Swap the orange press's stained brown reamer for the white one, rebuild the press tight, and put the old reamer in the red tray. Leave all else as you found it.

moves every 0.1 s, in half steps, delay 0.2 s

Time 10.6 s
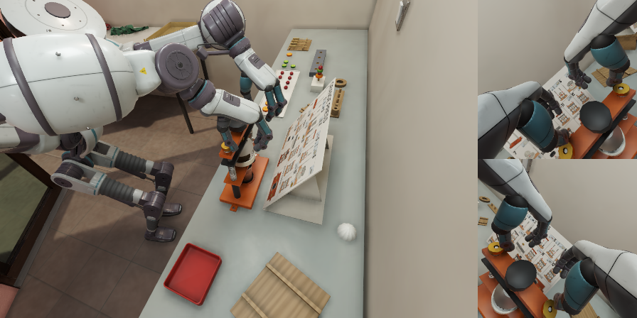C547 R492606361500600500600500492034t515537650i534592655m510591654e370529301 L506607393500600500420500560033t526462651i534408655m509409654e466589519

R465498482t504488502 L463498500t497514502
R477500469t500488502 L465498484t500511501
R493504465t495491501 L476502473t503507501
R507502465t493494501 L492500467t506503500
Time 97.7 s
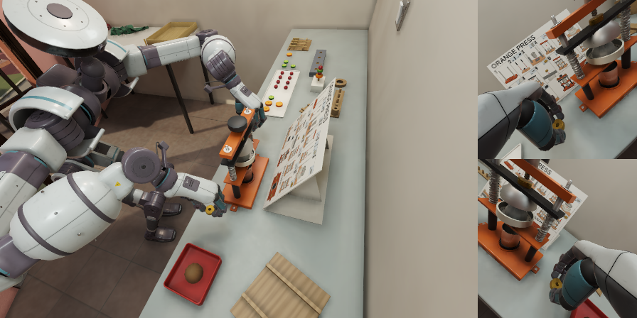C547 R461646339501600500598499482020t522536653i533576654m509577654e344603271 L497647431500600500415500552019t522464653i534424655m508425654e452613557

R514398510499496502500 L501398482502506501500e515446473
R521398514500496500500e550474505 L503396472500504500500e518440463
R525404521500494500500e560472508 L502402461500504500500
R533404525500494500500e568466510 L505406452500506500500
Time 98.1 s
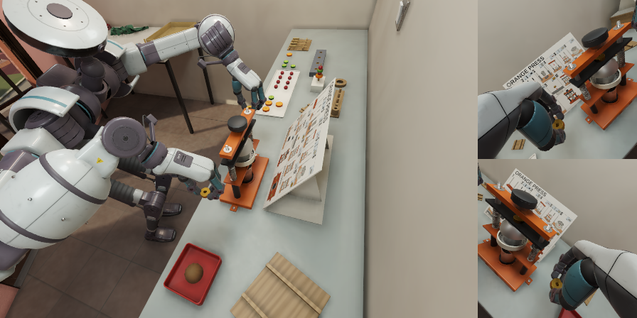C547 R463624340500600500599500485020t522536653i533576654m508576654e352600271 L497624427500600500417500556019t522464653i534424655m508425654e455600552

R540410529499494502500e579460515 L505412443500506500500
R545414535500494500500 L505418435500504500500
R546424545500496500500 L501426428500504500500
R546438552500498500500 L494440422
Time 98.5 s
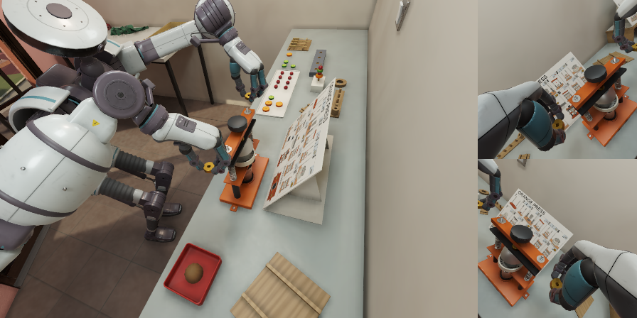C547 R471604347500600500599500490020t522536653i533576654m508576654e368592274 L498605415500600500419500559019t522464653i534424655m508425655e460589538

R537470555 L488472428
R525500552 L484502442e510490453
R514510533 L488510466e505494474
R505504512 L495502488
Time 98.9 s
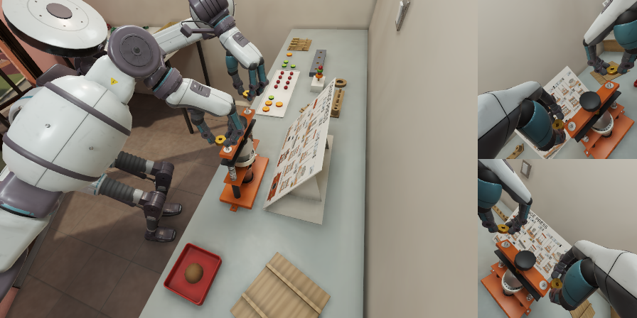C547 R479597358500600500600500491020t522536653i533576654m508576654e383587279 L496598400499600500420499560019t522464653i534424655m508425655e464583524

L496500499
hold
L500500500500502500500
hold
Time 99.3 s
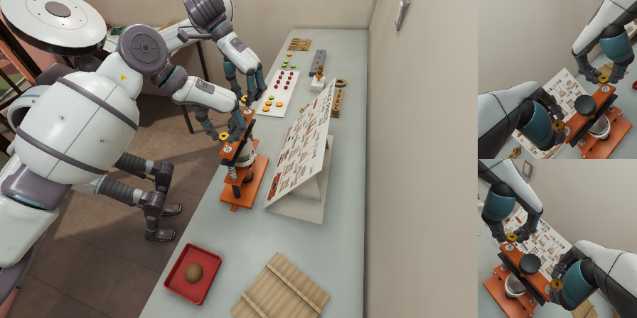C547 R479597360500600500600500491020t522536653i533576654m508576654e384586280 L495598399500600500420500560019t522464653i534424655m508425655e464583523

hold
Lt499487497i498508497m500507497
hold
hold
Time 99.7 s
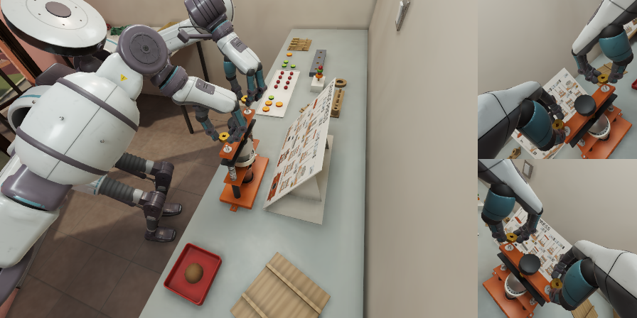C547 R480597360500600500600500491020t522536653i533576654m508576654e384586279 L496598398500600500420500561019t521464653i534424655m508425654e464583523

R502508501 L500508500
R502516501 L501516498
R502520501 L501520498
R501518498 L500518500
